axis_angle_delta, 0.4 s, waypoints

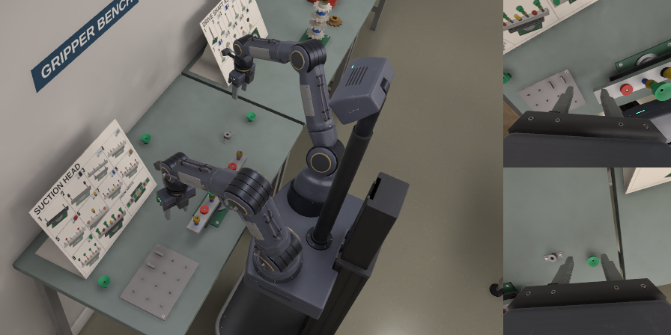R 482 -421 132, 0 -1 -100, -16 -99 1, 52. L 404 192 154, 0 -1 -100, -48 -88 1, 52. Base. Camera -67 1016 1571, 19 -60 -77, -90 -43 12

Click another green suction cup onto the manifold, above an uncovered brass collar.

right position: 0.0 0.0 0.0
left position: 5.5 13.5 -4.3; rotation: 0.18 -0.23 0.96 1.4
base: 0.0 0.0 0.0
